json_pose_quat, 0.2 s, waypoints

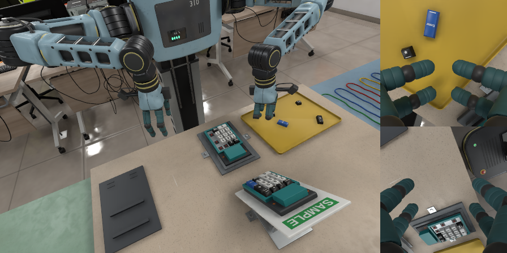R 368 -215 135, 0 0 -100, -90 43 0, 70, tips 19 -43 131, 19 43 131, -19 43 131, -19 -43 131. L 437 138 44, 13 11 -99, 65 -76 1, 17, tips 19 16 109, 19 -17 109, -19 -16 109, -19 17 109. Base. Camera 817 -248 543, -67 18 -72, 39 91 -13
{"right": {"position": [0.368, -0.215, 0.135], "rotation": [0.001, 0.534, -0.845, -0.002], "gripper": 0.070, "thumb": [0.019, -0.043, 0.131], "index": [0.019, 0.043, 0.131], "middle": [-0.019, 0.043, 0.131], "ring": [-0.019, -0.043, 0.131]}, "left": {"position": [0.437, 0.138, 0.044], "rotation": [0.027, -0.934, -0.347, -0.081], "gripper": 0.017, "thumb": [0.019, 0.016, 0.109], "index": [0.019, -0.017, 0.109], "middle": [-0.019, -0.016, 0.109], "ring": [-0.019, 0.017, 0.109]}, "base": [0.000, 0.000, 0.000]}

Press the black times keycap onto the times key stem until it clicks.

{"right": {"rotation": [0.001, 0.534, -0.845, -0.001], "thumb": [0.019, -0.044, 0.131]}, "left": {"position": [0.429, 0.194, 0.033], "rotation": [0.041, -0.889, -0.450, -0.075]}}
